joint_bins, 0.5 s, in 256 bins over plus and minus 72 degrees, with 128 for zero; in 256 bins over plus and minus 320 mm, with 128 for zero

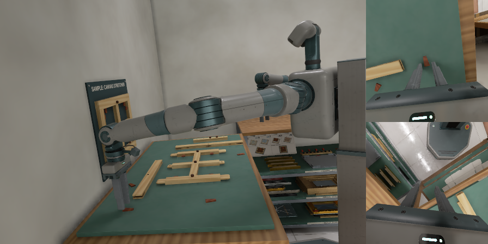R joints 86 57 -73 135 98 -101 -95, 433 -267 974, 0 0 -100, 12 99 0, 52. L joints 109 81 -120 60 -82 81 7, 469 812 884, 0 0 -100, -48 88 0, 33. Torso joints 658. Base. Camera -336 1301 1314, 68 -72 -17, -74 -67 -12

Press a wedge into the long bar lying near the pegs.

128 128 128 128 128 128 128 104 126 128 128 128 129 126 128 65 128 128 128 128
